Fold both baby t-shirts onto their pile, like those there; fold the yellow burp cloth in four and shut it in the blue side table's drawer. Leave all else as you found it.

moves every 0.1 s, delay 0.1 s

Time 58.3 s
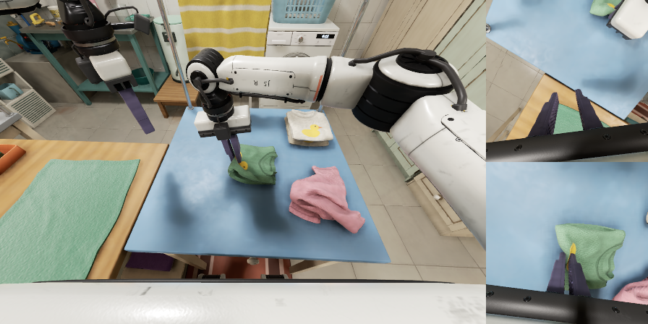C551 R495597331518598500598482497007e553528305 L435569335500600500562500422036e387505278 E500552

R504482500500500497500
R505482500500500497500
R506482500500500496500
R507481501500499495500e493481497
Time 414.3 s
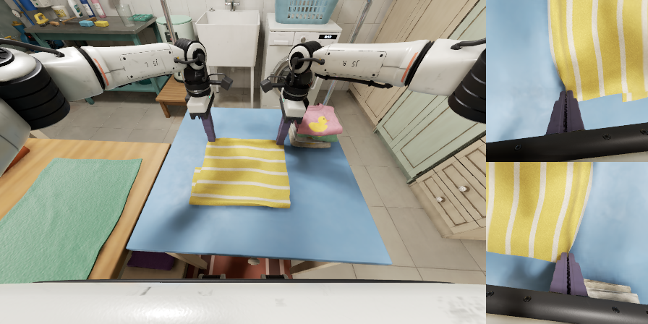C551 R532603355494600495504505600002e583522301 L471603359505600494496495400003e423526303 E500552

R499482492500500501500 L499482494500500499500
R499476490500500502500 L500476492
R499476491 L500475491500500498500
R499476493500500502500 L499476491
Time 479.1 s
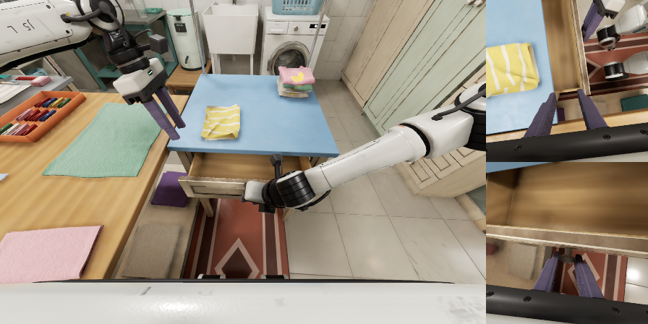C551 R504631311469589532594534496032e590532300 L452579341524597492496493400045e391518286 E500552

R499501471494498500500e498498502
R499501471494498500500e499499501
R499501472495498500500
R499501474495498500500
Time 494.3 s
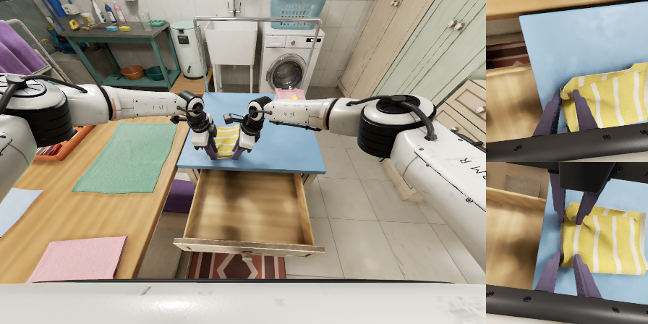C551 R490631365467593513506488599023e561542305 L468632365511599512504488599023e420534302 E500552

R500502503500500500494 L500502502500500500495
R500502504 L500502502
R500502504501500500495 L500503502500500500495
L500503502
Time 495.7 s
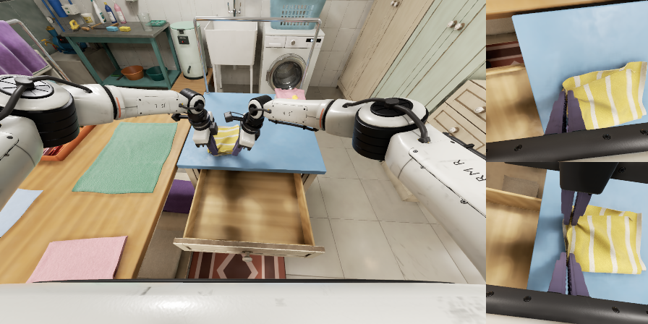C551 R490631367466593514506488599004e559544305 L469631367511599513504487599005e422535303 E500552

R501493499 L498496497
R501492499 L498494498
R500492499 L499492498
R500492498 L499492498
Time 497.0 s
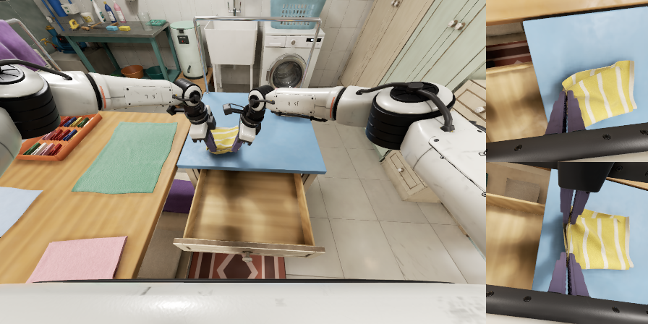C551 R490623366466593514506488599004e563538305 L469623365511599512504488599004e418529302 E500552

R505498490 L504499489
R506498488499500500500 L505498487499500501500
R506498487 L505498488e500492499
R506498488e510490498 L506499489e500493499
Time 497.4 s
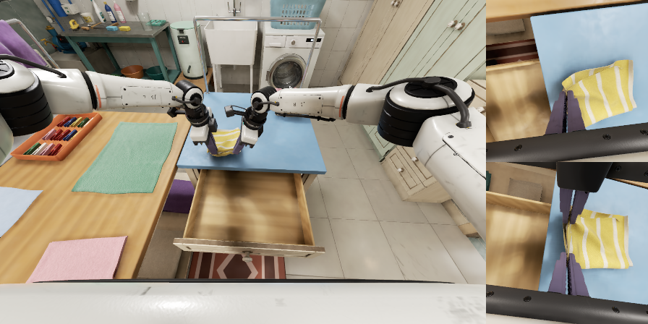C551 R492622361467593513506489599004e567536305 L470623361511599511504488599004e417527301 E500552

R506498488 L506499488e499493499
R506499488499500500500 L505498488499500500500
R506499487 L505499487
R505500487 L505500487499500500500
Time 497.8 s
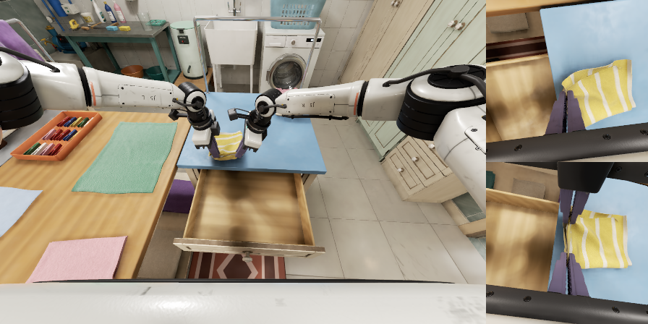C551 R495622356467593512506489599004e572532305 L473622355511599510504489599004e417524301 E500552

R504500487499500500500 L504500487499500500500
R504500486498499500500 L504501486
R504501485 L504502486498500500500
R504502486498500500500 L503501486
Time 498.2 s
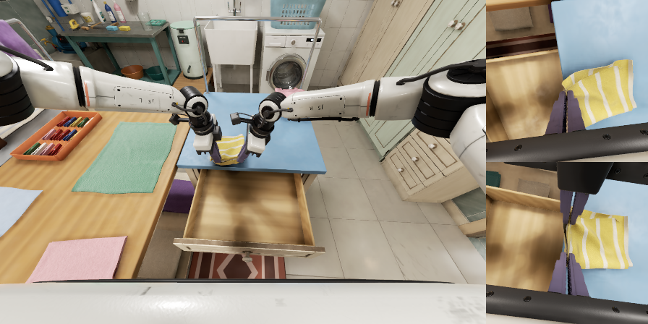C551 R497622350466594511506491599004e576530304 L475622349511599509504490599004e416522300 E500552

R504501486 L503501486499500500500
R504501486 L503502486499500500500
R503502486499500500500 L503502485
R503503485 L502502485499500500500
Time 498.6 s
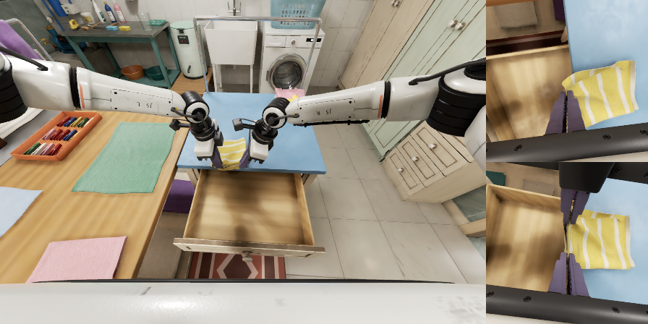C551 R498622344466594510506492600004e580528303 L477623343511599508504492600004e415521300 E500552

R503503485498499499500 L502503485498500500500
R502504485 L502505485
R501505485499500500500 L501505485
R501504485 L501504485
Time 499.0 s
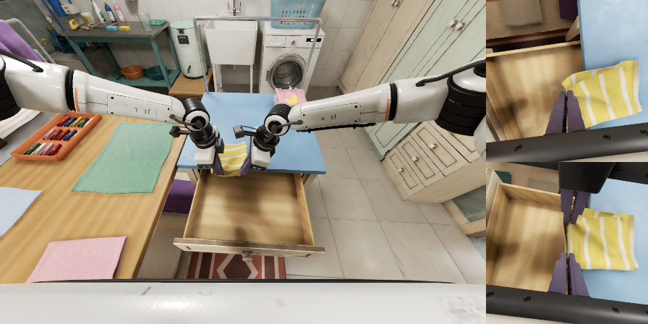C551 R499624337467594507505494600004e582527302 L478625336511599506504494600004e414521299 E500552

R501504486499500500500 L500504486499500501500
R501502492 L500503492
R500501498
R500500500
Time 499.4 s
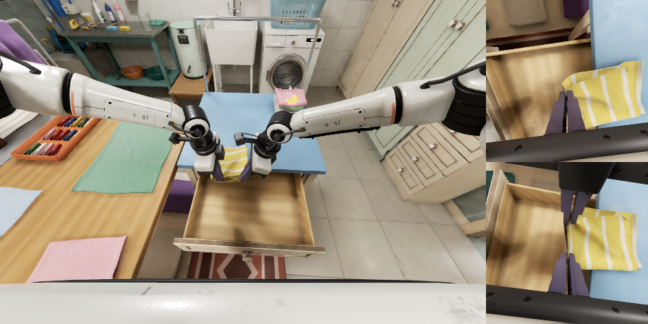C551 R499625332467594507505495600004e583527302 L478626332510599505504494600004e413520299 E500552

hold
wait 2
R501503494 L500503494
R501505488499500500500e499497500 L500506487499500500500
R501506486 L500506486
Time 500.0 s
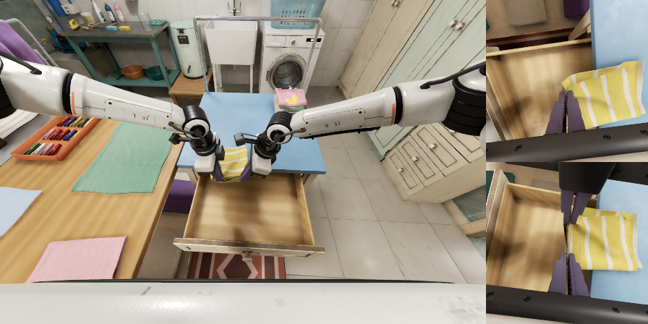C551 R500626331467594507505495600004e583527302 L478627331510599505504495600004e413520299 E500552

R500506486499500500500 L500506486498500500500
R501507485 L500506486
R501507486498499500500 L500507486
R500506486 L500507486499500500500
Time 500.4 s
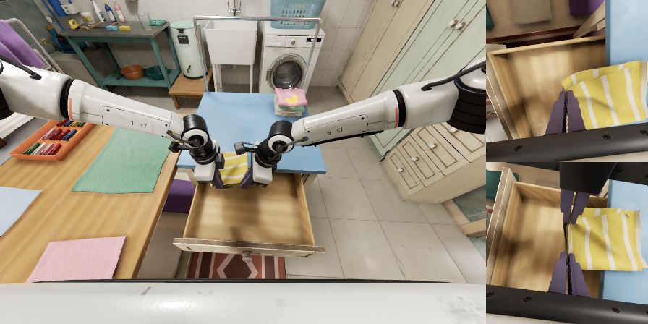C551 R500628325467594505505496600004e583526302 L478629324511599503504497600004e413521299 E500552

R500507486499500500500 L500507486498500500500e503500501
R500508487499500500500 L500508487e502501501
R501508488 L500508488499500500500e497508500
R500508489499500500500 L500509488e496511500
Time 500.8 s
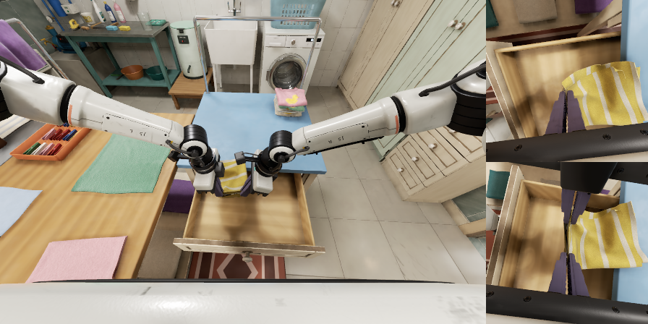C551 R500632319466594503505498600004e583527302 L478632318511599501504498600004e413521299 E500552

R500508489498500500500 L500508489498500500500e496512500
R500508488 L500508489e497512500
R500509488499500500500 L499509489e495512499
R500509489499499500500 L499509489499501500500e496513499
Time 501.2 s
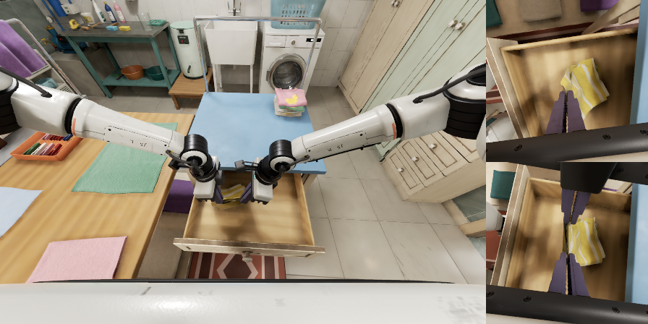C551 R500636314466594502504500600004e583529302 L478636313511599499504500600004e411526299 E500552

R500508490499499500500e504512499 L499509490e496513499
R500509491499500500500e504514499 L499509491498500501500e498512500
R500510492498500500500e502512499 L500510491e498512500
R500510493e501510500 L500510493499500500500e497513498
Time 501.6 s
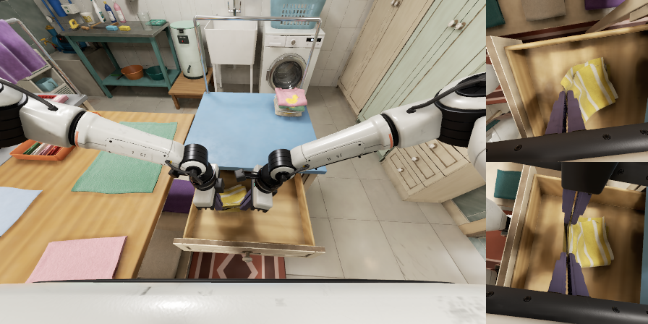C551 R500639309466594500504501600004e584533302 L478640309510599498504502600004e409532298 E500552

R500510494499500500500 L499510493499500500500e496513498
R500510493 L499510493499500500500e497513498
R500510493499500500500 L500511493499500500500e497512498
R500510493 L499511493499500500500e499513498
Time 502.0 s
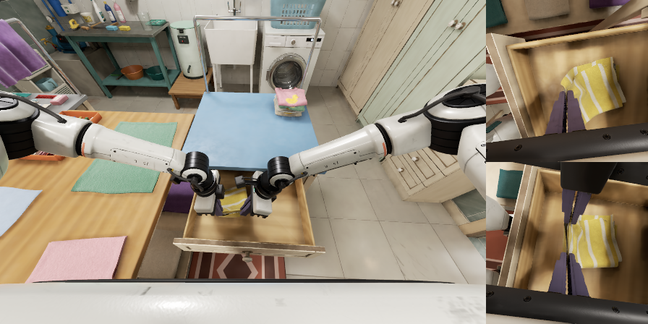C551 R500644306466594498504503600004e583537302 L478644305511599496504503600004e408537298 E500552

R500510494499500500500 L499510494499500500500e499512498
R500510495499500500500 L499510495499500500500e498514497
R500510495 L500510495e498514497
R500510496499500500500 L500510496e499513497
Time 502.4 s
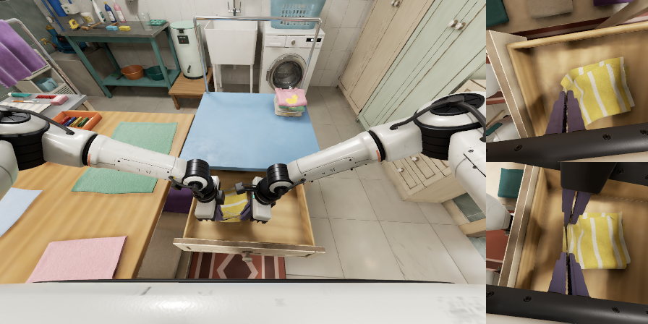C551 R500649303466594497504505600004e582540302 L478649303511599495504505600004e407543297 E500552

R500509497e502512498 L499510496499500501500e499512497
R500509497e505515496 L499510497
R500510496e504515496 L500510496
R500510496e501510498 L500509496499500500500
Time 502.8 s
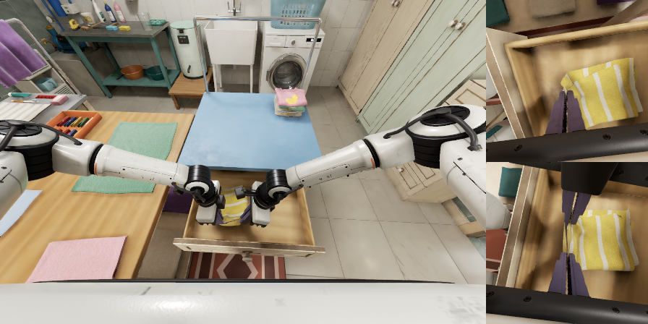C551 R500653302466594496503506600004e583545301 L478654301510599494504506600004e407549296 E500552

R500509497499500500500 L500509496
R500505499
L500502500
hold
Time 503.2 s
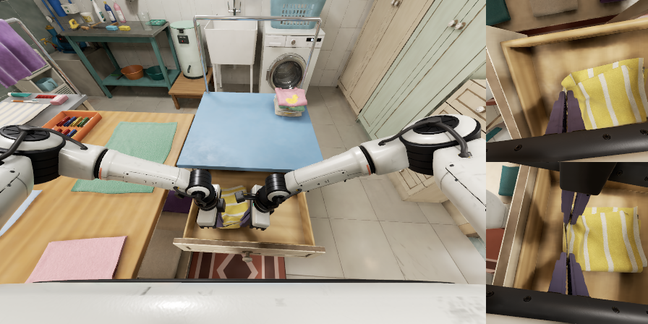C551 R499656300466594495503507600004e583549300 L478657299510599493504507600004e408551295 E500552

hold
R500502498 L499502498
R500504496 L499504496e497508496
R500505495 L500505495e496510495
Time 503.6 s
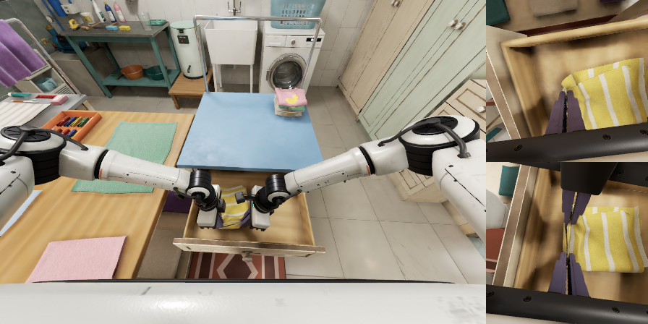C551 R499657300466594495503507600004e583549300 L478658299510599493504507600004e408551295 E500552

R500505496 L499505495e497510495
R500505496 L499505496e496510495
R500505496501500500500 L499505497501500500500e497510495
R500505496 L500505497e497510495
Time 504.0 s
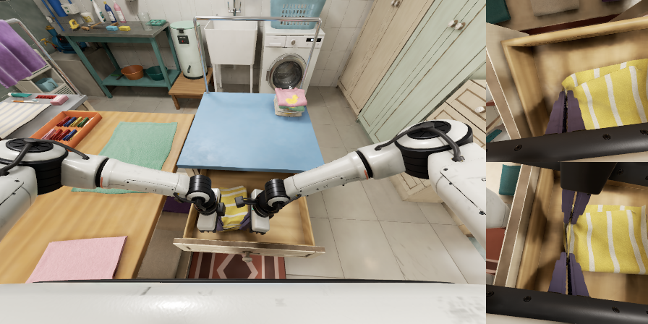C551 R499660298466594495503506600004e582551300 L478660297510599493504507600004e406556293 E500552

R500505497501500500500 L500505496501500500500e498509495
L499505497e499506497
hold
R501500500
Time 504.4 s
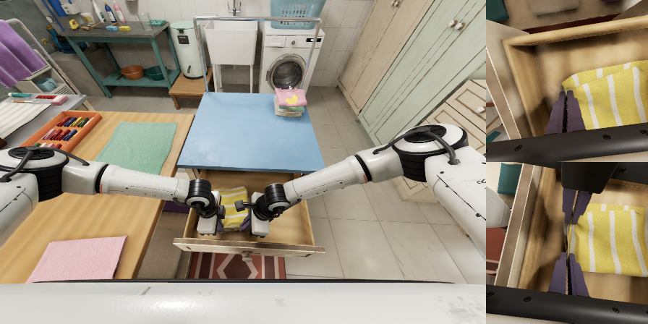C551 R499661297466594496503505600004e582553300 L478661296510599495504505600004e405559291 E500552

hold
R500500500500500500504 L499503499500500500510
R500501499 L499503498500500500504
R500501498500500500508 L499503497500501501509e499507496
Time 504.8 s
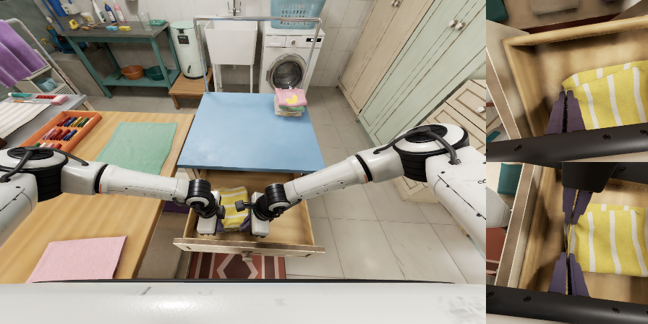C551 R499661297466594496503505600004e582553300 L478661296511599495504505600005e405559291 E500552

R500501498
R500501498500500500505 L500501498500500500500
R500500498 L500501497500500500509
R500499497 L500500497500500500505
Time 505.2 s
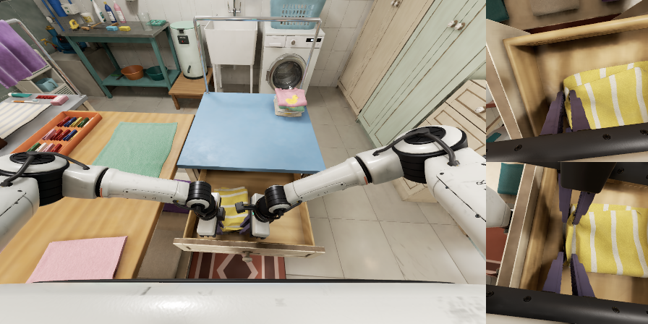C551 R499662296466594496503505600015e582553299 L477662295510599495505505600016e404561290 E500552

R500499497 L500500497
R500499497500500500505 L500500497
R499499497 L500500497
R499499497 L500499497e497503497
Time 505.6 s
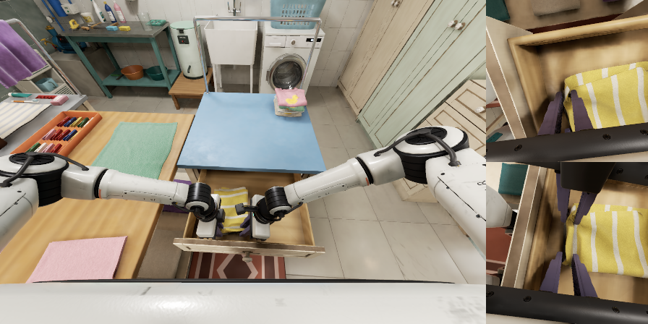C551 R499661295466594497503505600020e583553299 L477662294510599495505505600018e404561290 E500552

R500496498 L500495498e496503497
R500492499 L500492499500500500503e496500498
R500490500 L500491500e497498499
R500490500 L500490500e497498499
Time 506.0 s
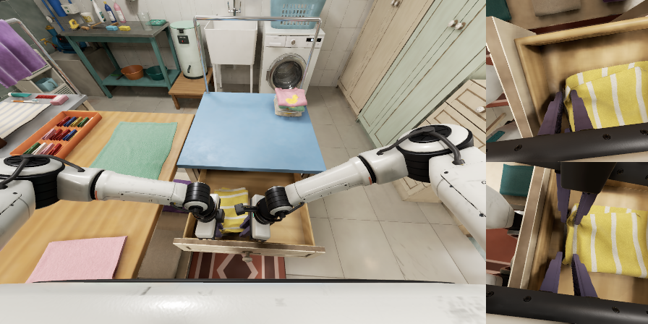C551 R499659294466594496503505600020e584553299 L477659293510599495505505600018e403562289 E500552

R500488501 L500487501e496497499
R500485501 L501484501e496495500
R500483501 L501484501e496495500
R501483500 L499484502
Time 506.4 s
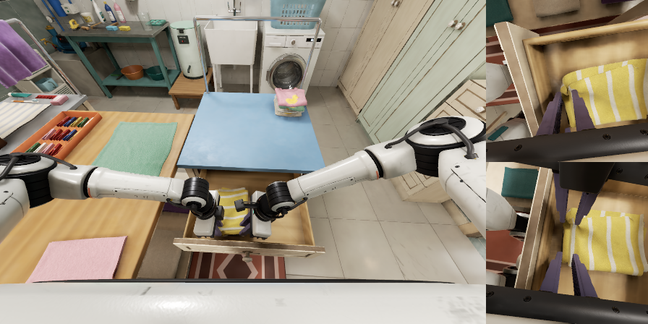C551 R499653294466594497503505600020e585549300 L478653293510599495505505600021e401560288 E500552

R503481501500502499500 L497481503500502500500
R505479500500503500500 L496479504501504499503
R506478500500504500500 L495478504501504499500
R507478500499504500500e510483498 L495478505501504499500
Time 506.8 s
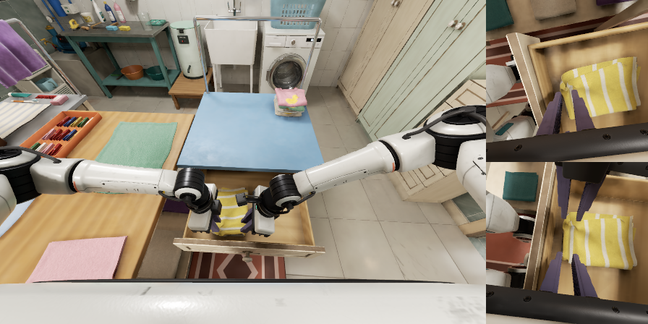C551 R501644294466594498507505600020e588543299 L476645295511599496508504600021e398556288 E500552

R506478500499504500500 L495478505501505499500
R507478500500504500500 L494478505502504500500
R507478500500503499500 L495478505502504500500
R506480500499503499500 L496479505501504499500
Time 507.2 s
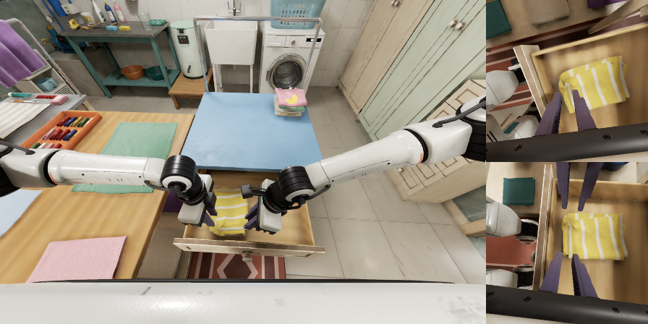C551 R504634294466594500513505599020e593537298 L474635297511599498515501599024e394551287 E500552

R503488500 L497488503
R501496499500501500500 L498497501500501500500
L500500500
hold
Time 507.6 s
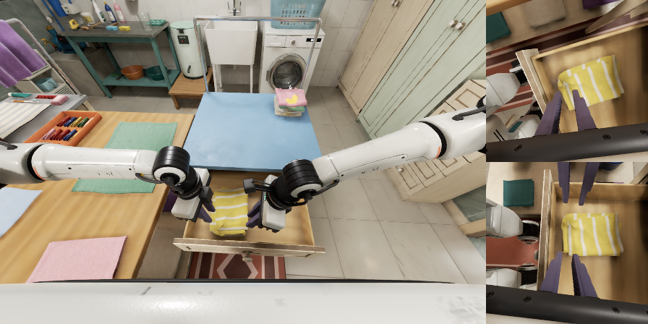C551 R505629294466594500516505599020e595533297 L473630298512599498518500598024e392548286 E500552

R500500500499501500505 L500500500500500500503
R502499496497507500500 L497497501500501500500
R504499492496514500508 L494494501501503500504
R505499489495517500500 L493493501501504500500
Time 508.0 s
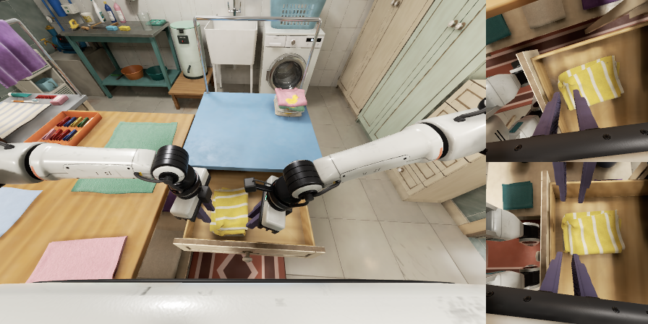C551 R506629293466594500523508597020e596534297 L472629298512599498519500598028e392547286 E500552

R505498489494517501507e508504495 L493493502500504500500
R505498490494517501500 L493493502500503500500
R505498490494517500504 L493493502501503500504
R505498489494516500500 L493493501501503500500
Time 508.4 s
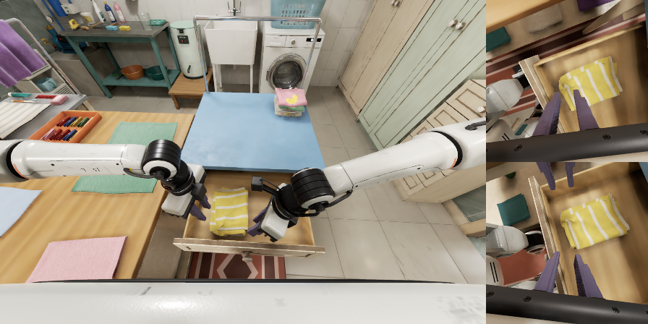C551 R508628288466594501548517586034e600536294 L469626299512599498525499597032e389545284 E500552

R505499489494516500500 L493493501500503500500
R505499490495517500500 L493493501500504500500
R505498490494517500505 L492493502501504500503e493492495
R504498489494517500500 L493493502501503500500e493493495
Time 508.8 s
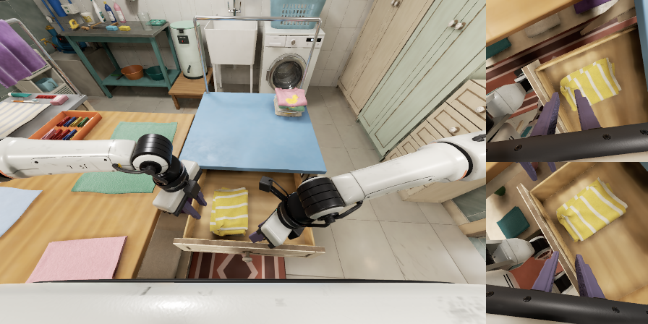C551 R510627283466594502568523569039e603540292 L465623299512599498530498595035e386543282 E500552

R504500489494517500504 L493493501500503500500e494495495
R502502490495516501500 L493493501500504500500e494495495
R501503489497515501504 L493493502501504500504e494493495
R500504489497515501500 L493493502501503500500e493494494
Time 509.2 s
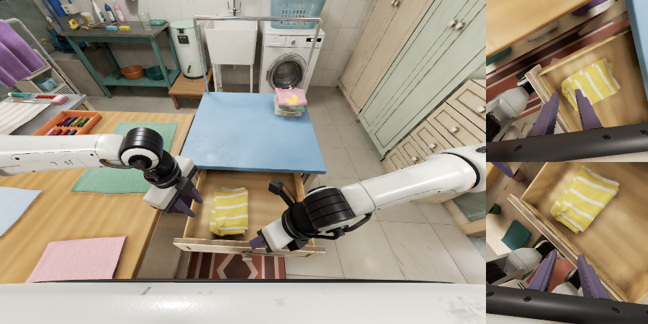C551 R512627279466594503583529548047e606544289 L462619300513599499535497593039e383540280 E500552

R499504489497516501503 L493493501500503500500
R499505490497516501500e498514498 L493493502500504500500
R499505489497515501504 L493493502501504499504
R499505489496515501500 L493493501501503499500
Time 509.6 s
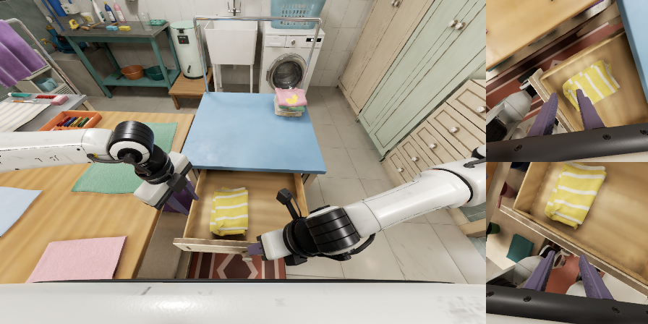C551 R512629274466594507591532525054e606550288 L459616301513599499541496591043e381538277 E500552

R499505489496515501503 L493493501500503500500
R499507490497515500500 L493493502500504500500
R498510492497515500500 L493493502501503500503
R496513495498509501500 L493493501501503500500
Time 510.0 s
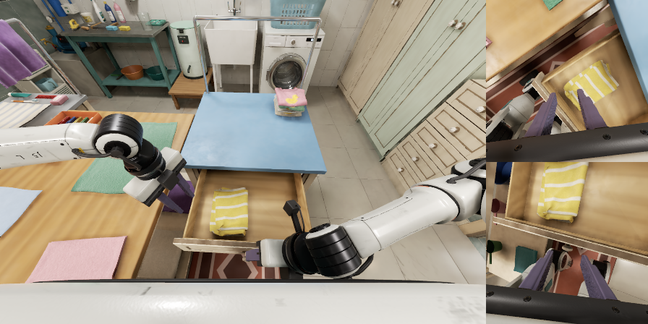C551 R511632269467594510594533501057e605558286 L456613302514599499545495589046e378536274 E500552

R495517498e494511498 L493493502501504500500
R494521500e491510500 L493493502500504500500
R493523501e491512499 L493493502500503500504
R493523502e491512498 L493493502501503500500
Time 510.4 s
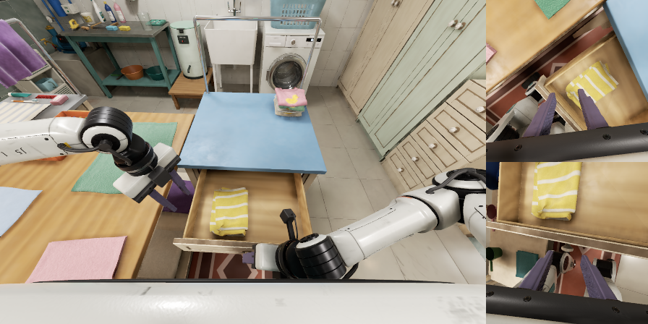C551 R509641268467594510594534496057e602565285 L453610302514599499550494586050e376535271 E500552

R493521501500500500500 L493493501501503500500
R496512501 L496496500500502500500
hold
R500500500
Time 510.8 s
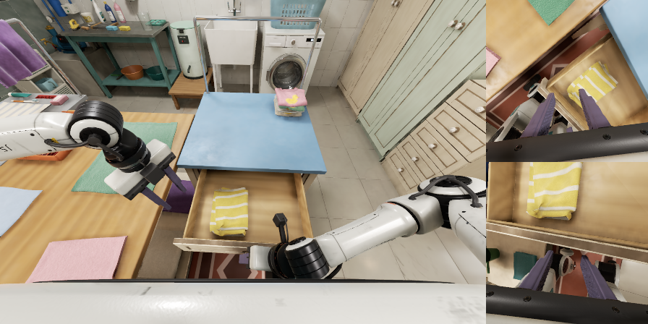C551 R506648269467594510594534496057e599570284 L450607303514599500553493584050e374534269 E500552

L500500500
R500501500500500500497
R498505501
R496510501500500500493
R495513501
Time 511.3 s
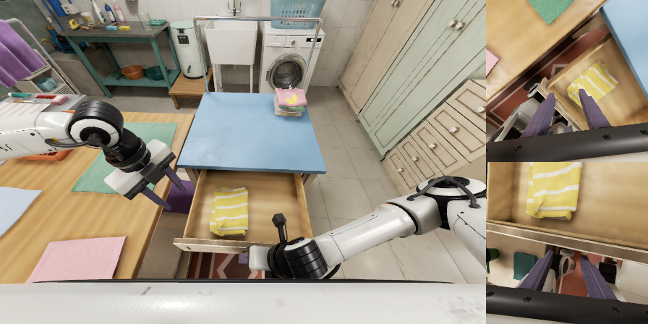C551 R506649269467594510594534496057e599570284 L450607303514599500553493584050e374534269 E500552

R496513501500500500488
R496513502
R495512502500500500494e493504501
R496510501e494503501
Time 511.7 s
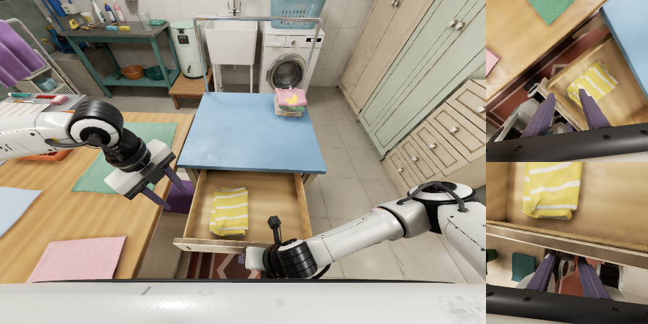C551 R504655270467594510594534496039e596573283 L450607303514599500553493584050e374534269 E500552

R497508501e496504500
R498505500e498503500
R500502500
hold
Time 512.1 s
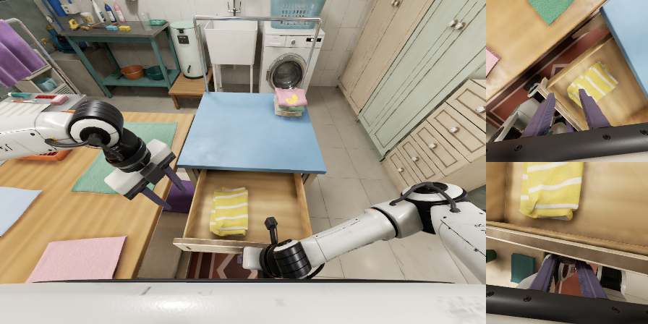C551 R502658270467594510594534496039e594575283 L450607303514599500553493584050e374534269 E500552

R501500500500500500460
hold
hold
hold
hold
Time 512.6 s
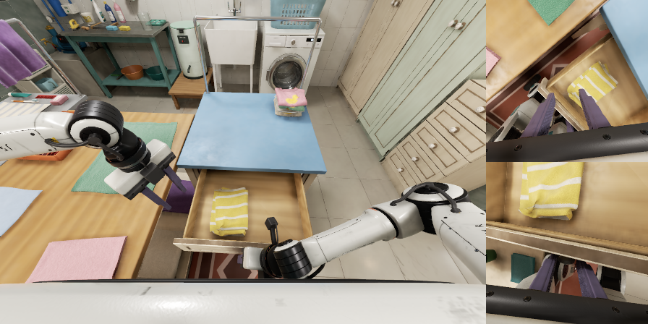C551 R503658270467594510594534496039e595575283 L450607303514599500553493584050e374534269 E500552

hold
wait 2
R501500503
R501500506
R501500512
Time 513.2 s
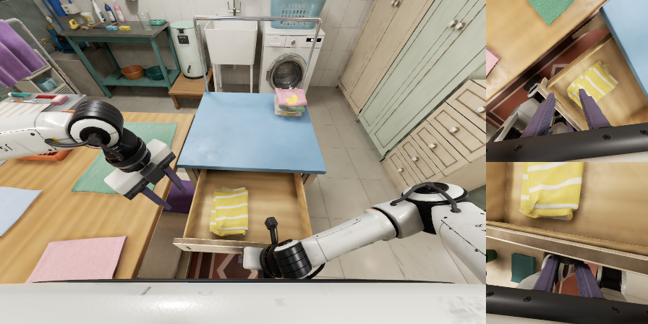C551 R503658270466594510594534496032e595575283 L450607303514599500553493584050e374534269 E500552

R502500519502501500500
R502500527504502499500
R502500531506502499500e500493505
R502500534506502499500e500492506
